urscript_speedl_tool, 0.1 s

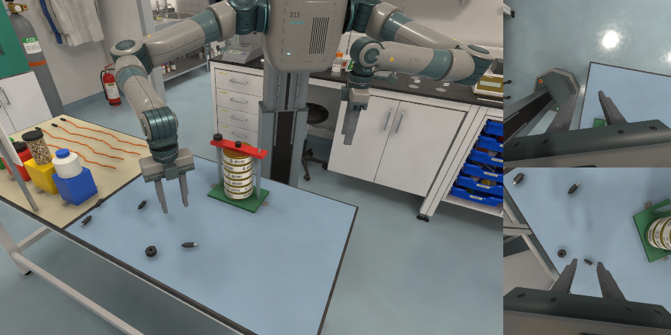R -210 565 617, 1 100 1, 88 -1 47, 48. L 316 443 823, 0 100 0, -15 0 -99, 56. Base. Camera 712, 1 57 82, 100 -2 0

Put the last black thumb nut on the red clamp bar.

speedl(in_tool([-0.004, -0.132, 0.066, -0.03, -0.01, -0.72]), a=5) # right
rq_move(159) # right
speedl(in_tool([0.000, 0.000, 0.000, 0.00, 0.00, 0.00]), a=5) # left
rq_move(144) # left
set_base([0.000, 0.000, 0.00])
